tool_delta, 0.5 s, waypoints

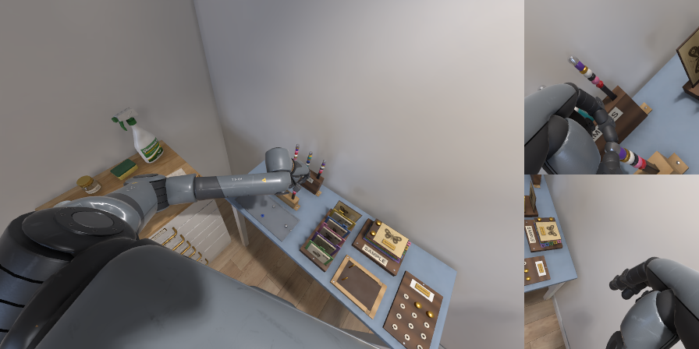R 708 198 -139, 1 96 -28, 13 28 95, 96, tips 17 -13 122, 29 106 123, 6 107 125, -18 107 121. L 136 602 411, -2 100 1, -79 -1 -61, 1, tips 17 -32 107, 25 -56 109, 6 -44 67, -13 -40 59. Base. Head 22 53. Camera 1560, 0 80 60, 100 0 0

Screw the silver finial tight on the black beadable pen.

R500500500t500500500i500500500m500500500r500500500 L502498501502501610499t501493497i499507496m500499496r500499498 B500500500 E500500
